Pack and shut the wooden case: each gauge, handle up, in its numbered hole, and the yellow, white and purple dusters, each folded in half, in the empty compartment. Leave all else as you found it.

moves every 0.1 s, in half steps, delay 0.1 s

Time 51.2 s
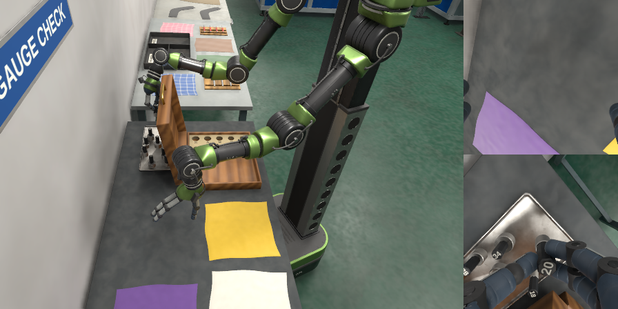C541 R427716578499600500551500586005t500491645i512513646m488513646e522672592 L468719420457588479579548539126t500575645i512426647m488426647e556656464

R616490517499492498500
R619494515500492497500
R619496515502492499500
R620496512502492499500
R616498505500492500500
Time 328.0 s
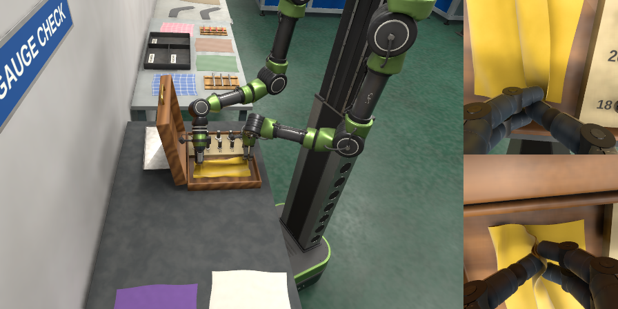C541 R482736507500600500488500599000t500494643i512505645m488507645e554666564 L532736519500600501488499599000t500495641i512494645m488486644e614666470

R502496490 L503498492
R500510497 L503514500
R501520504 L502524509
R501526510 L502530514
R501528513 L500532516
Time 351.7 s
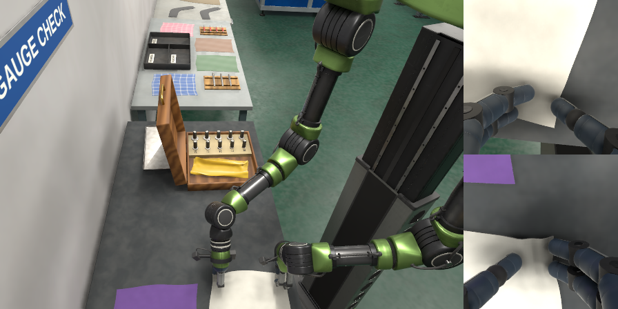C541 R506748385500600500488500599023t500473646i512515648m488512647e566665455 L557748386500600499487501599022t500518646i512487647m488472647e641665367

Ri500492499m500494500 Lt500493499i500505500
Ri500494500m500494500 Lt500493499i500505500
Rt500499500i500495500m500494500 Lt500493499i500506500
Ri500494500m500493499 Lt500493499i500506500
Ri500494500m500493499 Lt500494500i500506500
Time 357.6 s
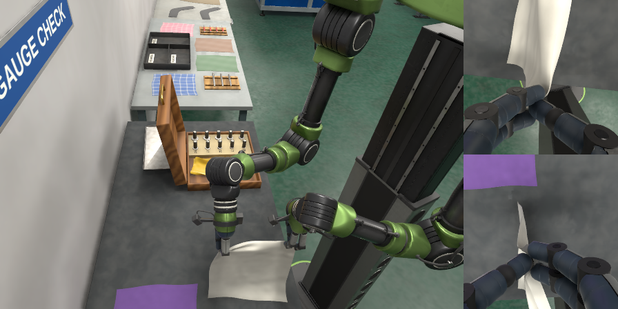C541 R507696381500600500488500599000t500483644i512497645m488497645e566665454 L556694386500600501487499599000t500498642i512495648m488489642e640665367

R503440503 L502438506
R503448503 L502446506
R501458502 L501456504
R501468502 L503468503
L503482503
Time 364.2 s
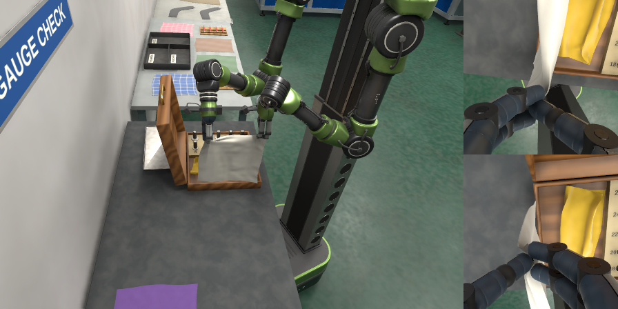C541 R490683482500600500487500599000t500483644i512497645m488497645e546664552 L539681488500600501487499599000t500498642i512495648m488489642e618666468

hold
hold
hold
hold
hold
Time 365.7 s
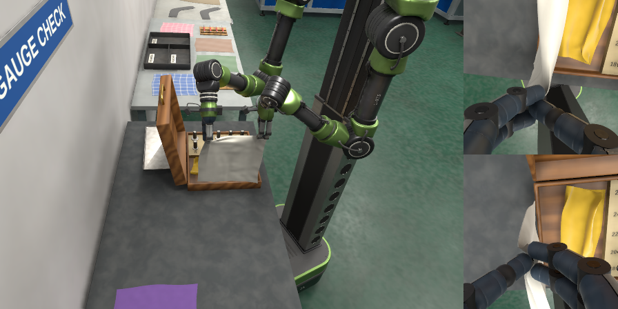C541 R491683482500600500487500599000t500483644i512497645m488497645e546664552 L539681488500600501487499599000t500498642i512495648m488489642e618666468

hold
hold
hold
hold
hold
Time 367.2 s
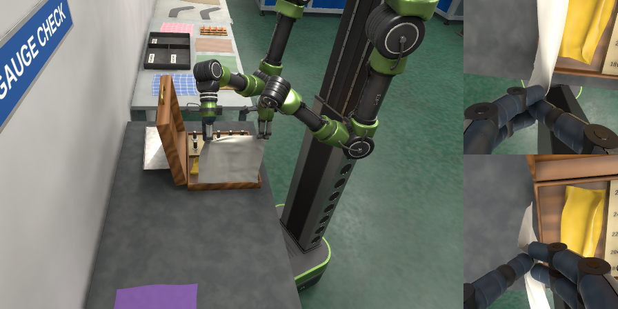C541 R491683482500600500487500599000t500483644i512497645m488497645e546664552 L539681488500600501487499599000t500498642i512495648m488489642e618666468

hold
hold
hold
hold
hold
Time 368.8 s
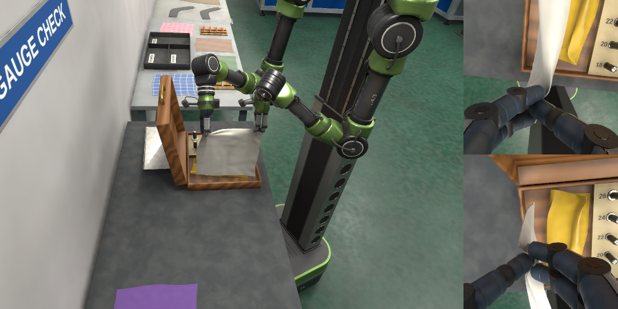C541 R487683495500600500487500599000t500483644i512497645m488497645e549665558 L536680500500600500487500599000t500498642i512495648m488489642e613666468

R492500552 L492500552
R492498552 L494500553
R494500553 L495500552
R494500553 L494500551
R494500553 L494500551
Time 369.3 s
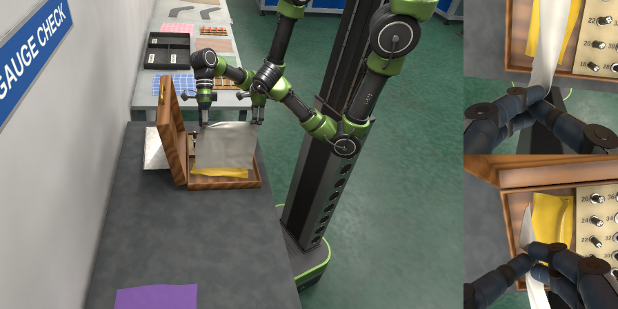C541 R485684506500600500487500599000t500483644i512497645m488497645e552665561 L534680511500600500486500599000t500498642i512496648m488489642e608666470

R492500552 L494500551
R495502552 L495502552m500503499
R495504552 L495504552
R497506551 L495506552
R496508546 L496508546t500489493i500514491
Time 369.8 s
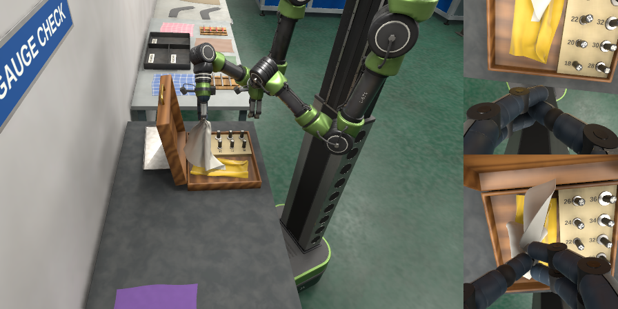C541 R483684517500600500487500599000t500483644i512497645m488497645e554666563 L532681523500600501487499599000t500497641i512498647m488489642e603665473

R497508542 L497508540
R499508533 L498506531
R500504524 L500504524
R501502513
hold
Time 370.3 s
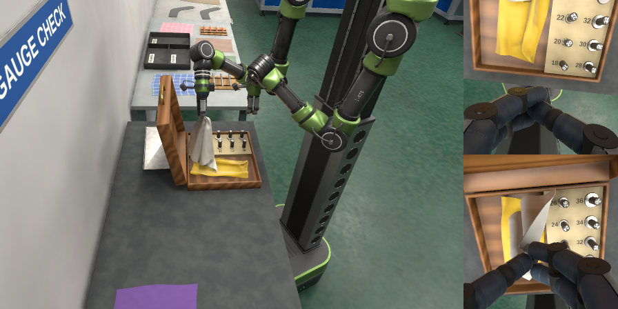C541 R482686525500600500487500599000t500483644i512497645m488497645e556666564 L531683530500600501486499599000t500496641i512497646m488489642e601665475

hold
hold
hold
hold
R504498499 L504500499
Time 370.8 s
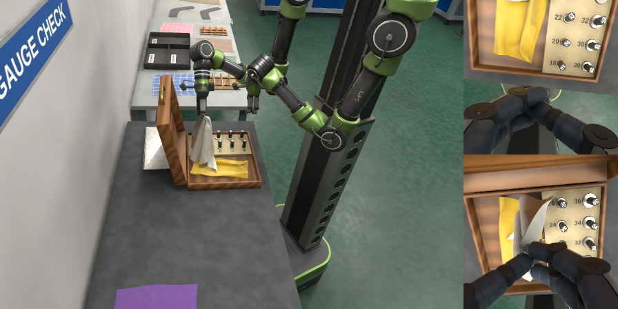C541 R482686525500600500487500599000t500483644i512497645m488497645e556666564 L531683530500600501487499599000t500496641i512497646m488489642e601665475

hold
hold
hold
hold
hold
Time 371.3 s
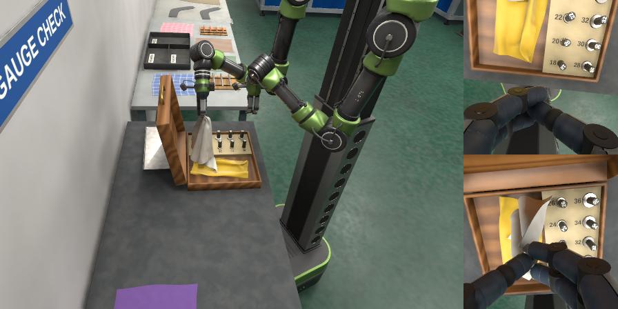C541 R482686525500600500487500599000t500483644i512497645m488497645e556666564 L531683530500600501487499599000t500496641i512497646m488489642e601665475

hold
hold
hold
R503504497 L503504497
R503510497 L503510497
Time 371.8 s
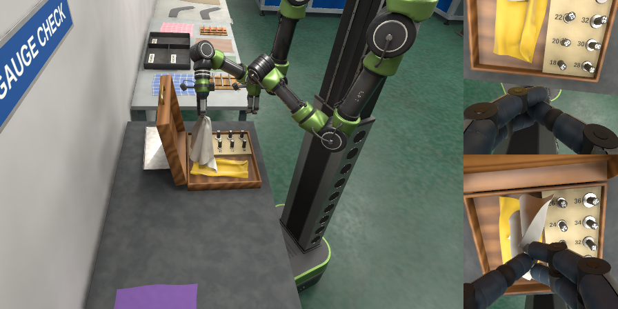C541 R482686525500600500487500599000t500483644i512497645m488497645e556666564 L531683530500600501487499599000t500496641i512497646m488489642e602665474

R505520496 L505520496
R503526495 L505528493
R505528490 L505530490
R504528486 L504528486
R507524481 L504522480
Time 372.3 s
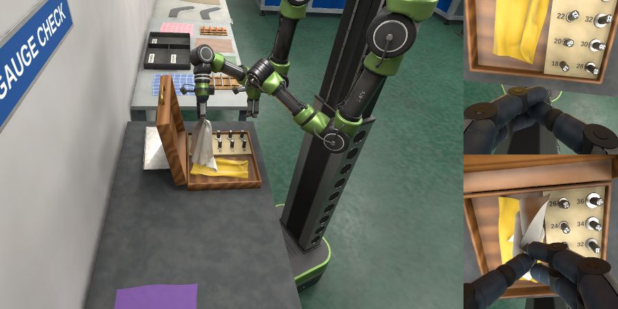C541 R482691524500600500487500599000t500483644i512497645m488497645e558666565 L532688529500600501487499599000t500496641i512497646m488489642e604665473

R507520475 L504520475
R507518472 L507518472
R505518472 L507518472
R506518473 L507520472
R506520473 L506522473
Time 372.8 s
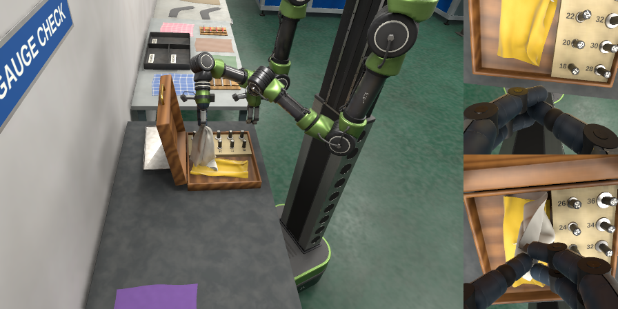C541 R483696519500600500487500599000t500483644i512497645m488497645e558666565 L532692524500600501487499599000t500496641i512497646m488489642e608666470

R506522473 L506522473
R504522475 L506522473
R504520478 L506520476
R504518480 L504518480
R505514485 L504514483
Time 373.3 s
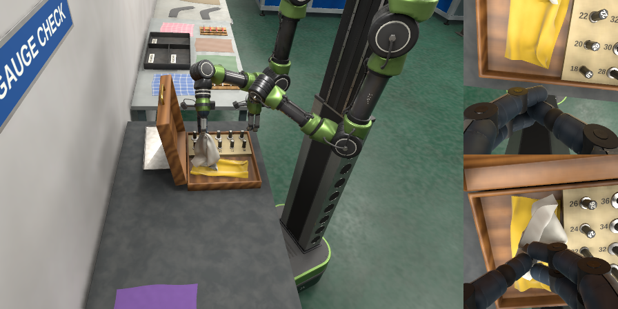C541 R484701513500600500487500599000t500483644i512497645m488497645e558666565 L533697518500600501487499599000t500496641i512497646m488489642e612666468

R505510488 L504510489
L503506495
hold
hold
hold
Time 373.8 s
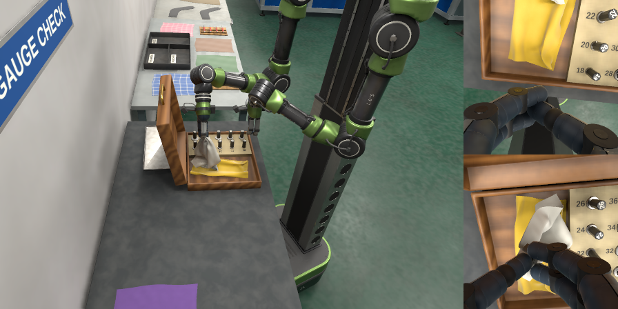C541 R484702512500600500487500599000t500483644i512497645m488497645e558666565 L533699516500600501487499599000t500496641i512497646m488489642e613666468

hold
R503488497
R505474496
R506454495
R508440493
R509430492
R509428492
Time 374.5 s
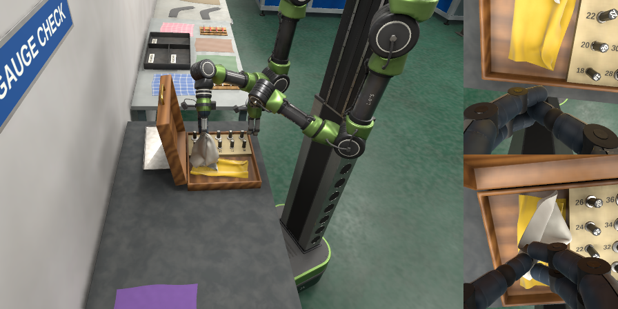C541 R485696511500600500487500599000t500483644i512497645m488497645e557666564 L533699516500600501487499599000t500496641i512497646m488489642e613666468

R509428492
R508428491
R508428488
R510428484
R511430482
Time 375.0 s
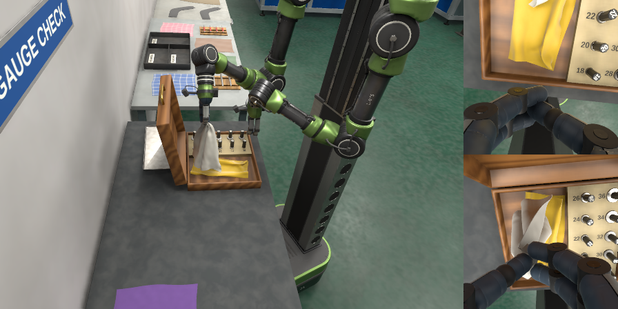C541 R486679508500600500487500599000t500483644i512497645m488497645e550665560 L533699516500600501487499599000t500496641i512497646m488489642e613666468

R511430479
R511430479
R511432479
R511436479
R510444481
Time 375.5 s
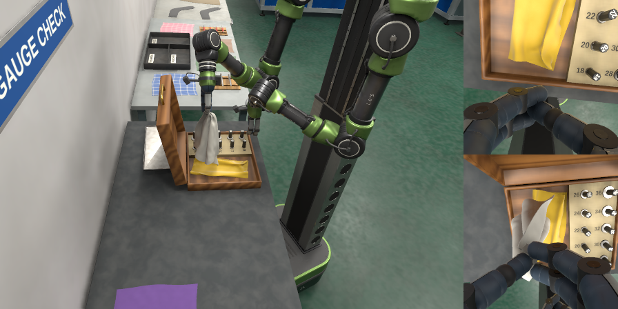C541 R488665504500600500487500599000t500483644i512497645m488497645e542663555 L533699516500600501487499599000t500496641i512497646m488489642e613666468

R508456485
R506468489
R505482493500502500500
hold
hold
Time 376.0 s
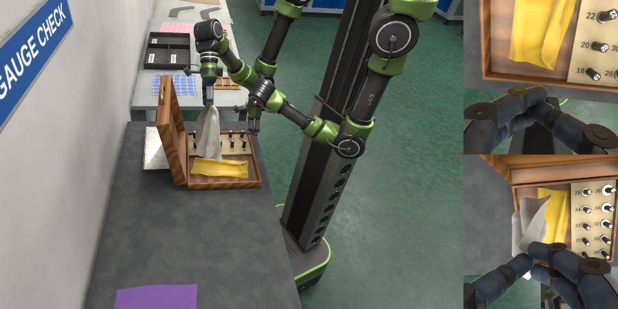C541 R489657501500600500488500599000t500483644i512497645m488497645e538662551 L533699516500600501487499599000t500496641i512497646m488489642e613666468

hold
hold
hold
hold
hold
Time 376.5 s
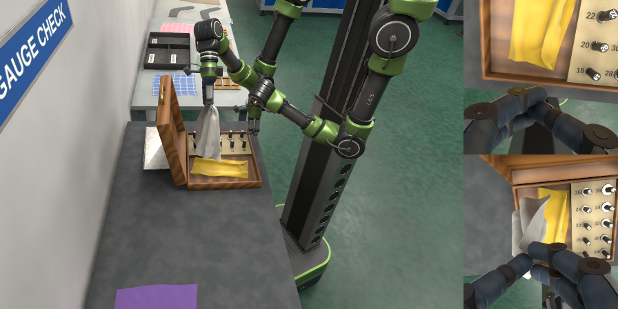C541 R489657501500600500488500599000t500483644i512497645m488497645e538662551 L533699516500600501487499599000t500496641i512497646m488489642e613666468

hold
hold
hold
hold
hold
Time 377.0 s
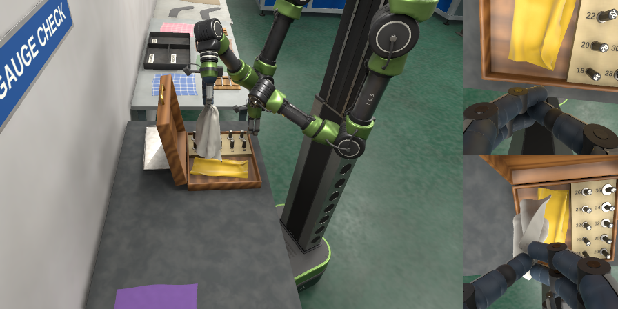C541 R489657501500600500488500599000t500483644i512497645m488497645e538662551 L533699516500600501487499599000t500496641i512497646m488489642e613666468

hold
hold
hold
hold
hold
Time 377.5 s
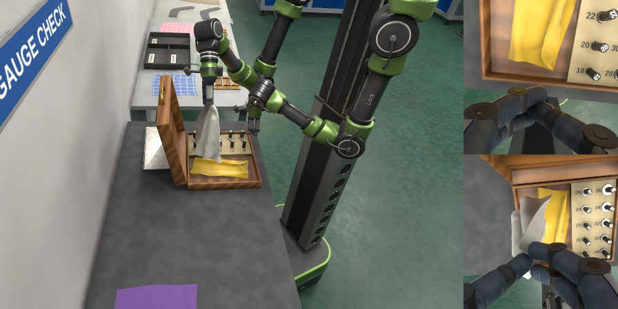C541 R489657501500600500488500599000t500483644i512497645m488497645e538662551 L533699516500600501487499599000t500496641i512497646m488489642e613666468

hold
hold
hold
hold
hold
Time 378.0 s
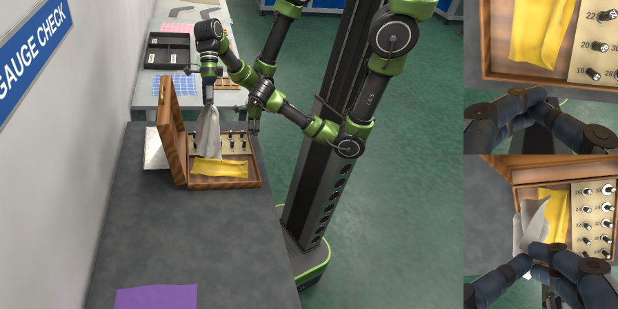C541 R489657501500600500488500599000t500483644i512497645m488497645e538662551 L533699516500600501487499599000t500496641i512497646m488489642e613666468

hold
hold
hold
hold
hold
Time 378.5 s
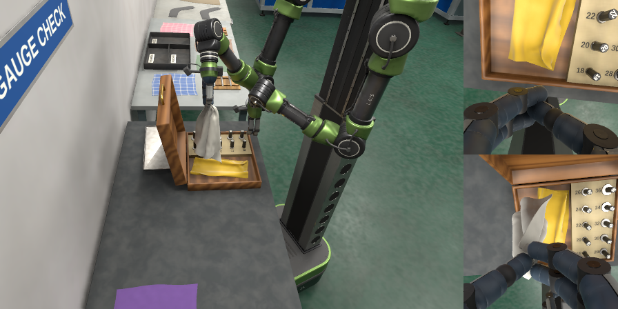C541 R489657501500600500488500599000t500483644i512497645m488497645e538662551 L533699516500600501487499599000t500496641i512497646m488489642e613666468

hold
hold
hold
hold
hold
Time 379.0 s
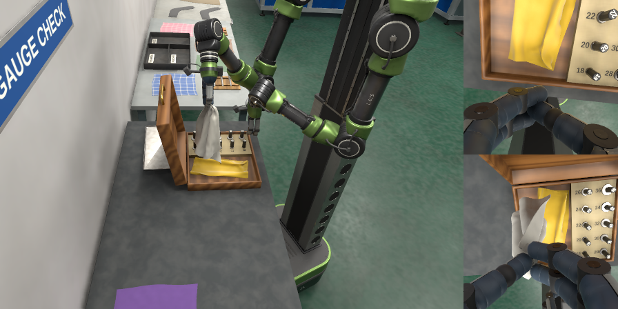C541 R489657501500600500488500599000t500483644i512497645m488497645e538662551 L533699516500600501487499599000t500496641i512497646m488489642e613666468

hold
hold
hold
hold
hold
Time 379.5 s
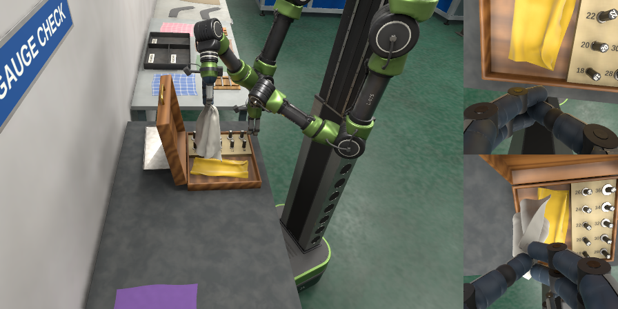C541 R489657501500600500488500599000t500483644i512497645m488497645e538662551 L533699516500600501487499599000t500496641i512497646m488489642e613666468

hold
R504498502500502500500 L500498494500500506500t500492495i500512493m500502500
R504498502500506500500 L498498491499502511500t500507501i500498498m500494502
R504498502500514500500 L494498484496500520500t500526504i500481500m500485503
R503500500500518500500 L491498481496500525500t500531505i500475501m500482504
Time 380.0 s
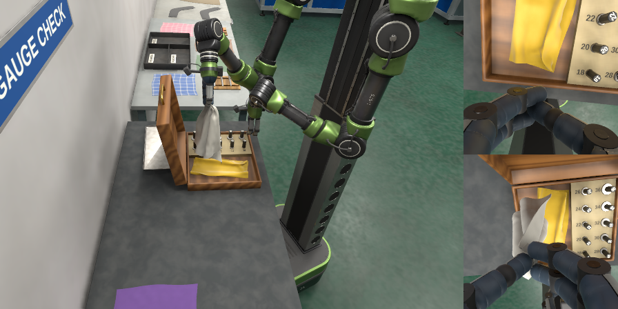C541 R489657501500600500490500600000t500483644i512497645m488497645e539662552 L533699515496600501487499599000t500499641i512496645m488486643e615666467

R503500500500520500500 L489498478497500530500
R503502500500522500500 L489498478496500532500t500516501i500486501m500493501
R503502500500522500500 L489498478496500532500
R501502502500522500500 L490498477495500531500t500504500i500497500
R501502502500522500500 L489498478495500531500t500501500
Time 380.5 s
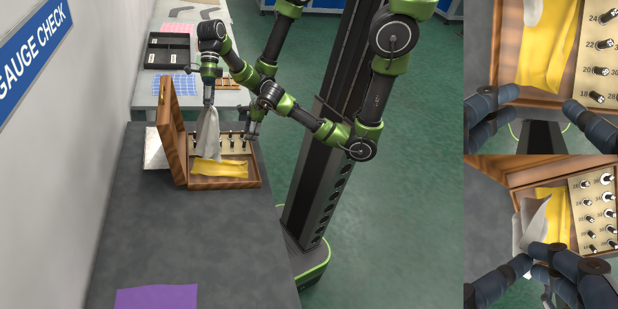C541 R489657501501600500506500600000t500483644i512497645m488497645e541663552 L529699511475597498487499599043t500531646i512471647m488471647e625665463

R501502502500522500500 L487498477496500532500
R503500500500522503500 L487500477495500534500
R503500500500522503500 L489500478495500534500
R503500500500522500500 L489500478495500531500
R503502500500522500500 L489498478495500531500
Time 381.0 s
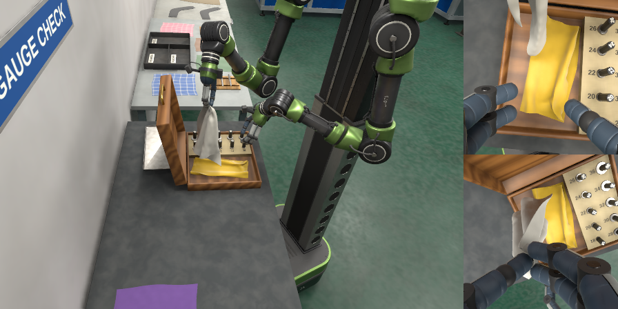C541 R489658501500600500522500598000t500483643i512497645m488497645e543663553 L526698506453588494487499599044t500531646i512470647m488470647e634663460

R503502500500522500500 L487500477495500531500
R501502502500522500500 L487500477496500532500
R501502502500522500500 L487500477496500532500
R501502502500522500500 L489500478496500532500
R504502502500522500500 L487500479496502532500
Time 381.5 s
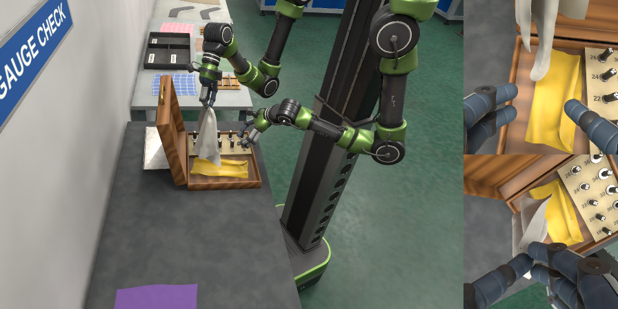C541 R489658501500600500536500593000t500483643i512497645m488497645e544664554 L523698501436576492487499599044t500531646i512470647m488470647e641661458

R503500500498522501500 L487500479495502531500
R501500502498520501500 L487500479495500528500
R501500502501518502500 L490500482496498525500
R503502503500514500500 L492500485497498521500
R504500502500510500500 L496500490498500515500
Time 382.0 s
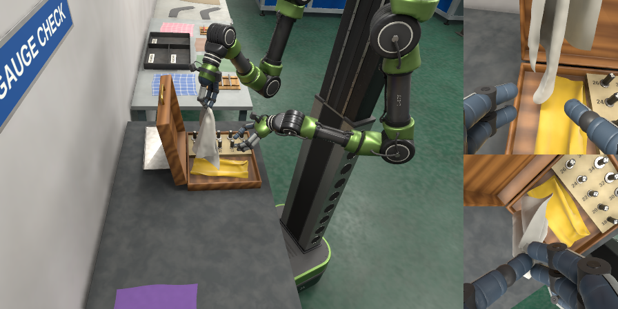C541 R489659501500600500551500586000t500484643i512497645m488497645e546664554 L519698496420559490488500599044t500531646i512470647m488470647e648658457

L499500493498500510500
hold
R501500502
hold
hold
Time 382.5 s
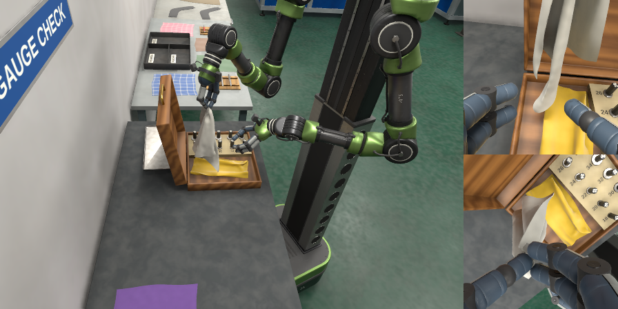C541 R489659501500600500554500584000t500484643i512497645m488497645e546664554 L518698494417554490488500599044t500531646i512470647m488470647e648658457

hold
L503498503
R503498503 L500498506
hold
hold
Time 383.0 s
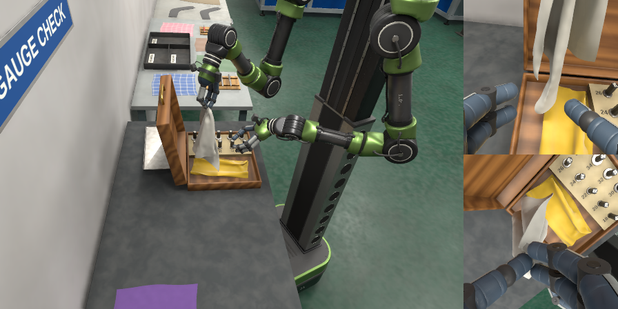C541 R489659501500600500554500584000t500484643i512497645m488497645e546664554 L518698495417555490488500599044t500531646i512470647m488470647e648658457

hold
hold
hold
hold
hold
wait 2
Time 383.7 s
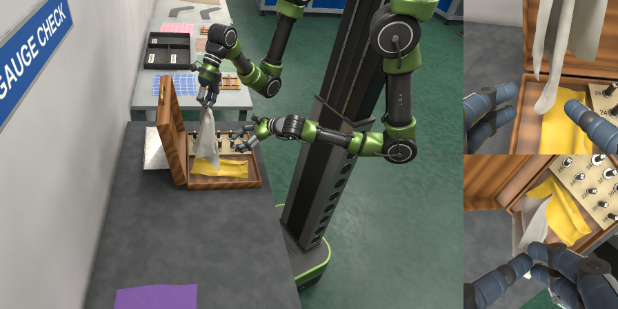C541 R489659501500600500554500584000t500484643i512497645m488497645e546664554 L518698495417555490488500599044t500531646i512470647m488470647e648658457

hold
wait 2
L496502498500504500500t500495500i500505500m500504500
L488502495500510500500i500506500m500505500
L476506491500516500500t500495500
L470506487500520500500t500495500i500506500m500505500
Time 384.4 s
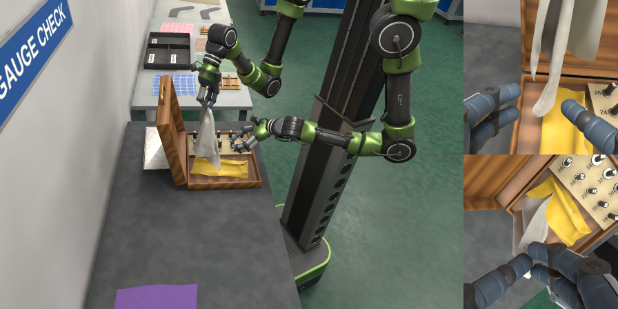C541 R489659501500600500554500584000t500484643i512497645m488497645e546664554 L516698494417555493492500600035t500527646i512475647m488474646e647659460

L463508485500522500500t500495500i500505500m500505500
L461506483501524502500t500498500i500501500m500501500
L464508486500522500500t500495499i500504499m500503500
L470506487500520500500t500499500i500501500
L477504489500516500500t500496499i500504499m500503499
